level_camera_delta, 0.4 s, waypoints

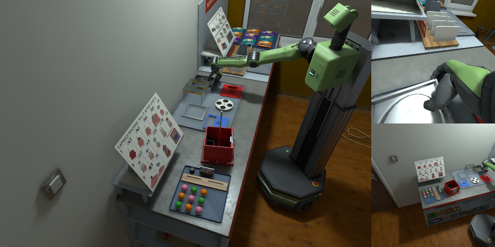R 193 1173 1810, -38 92 10, 82 29 50, 60, tips 15 9 124, 24 84 125, 6 84 125, -10 40 66. Base. Camera 1210, -1 67 74, 100 2 0

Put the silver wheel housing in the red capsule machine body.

R499504500500500500485t500508500i500492500m500491500r500500500 B500500500
